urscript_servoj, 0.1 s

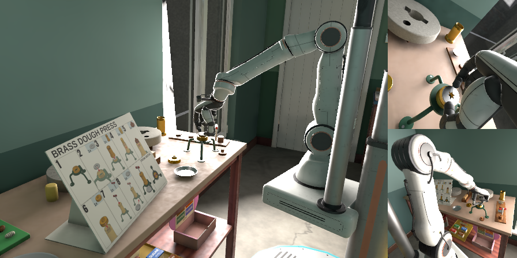R joints -21 -3 126 -54 40 61, 557 109 96, 1 -1 -100, 95 -32 1, 22, tips 24 35 155, 24 95 156, 9 62 96, -14 59 85, -31 57 77. Torso joints 360. Base. Camera -351 1120 548, 66 -69 -30, -72 -70 2
servoj([-0.3582, -0.0561, 2.2010, -0.9512, 0.7019, 1.0645])
rq_move(214)
set_thumb([0.024, 0.035, 0.155])
set_index([0.024, 0.095, 0.156])
set_middle([0.009, 0.062, 0.096])
set_ring([-0.014, 0.059, 0.085])
set_little([-0.031, 0.057, 0.077])
set_torso([0.360])
set_base([0.000, 0.000, 0.0000])

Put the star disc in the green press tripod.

servoj([-0.3593, -0.0505, 2.2024, -0.9576, 0.6967, 1.0757])
rq_move(242)
set_thumb([0.024, 0.038, 0.153])
set_index([0.025, 0.092, 0.155])
set_little([-0.030, 0.057, 0.077])
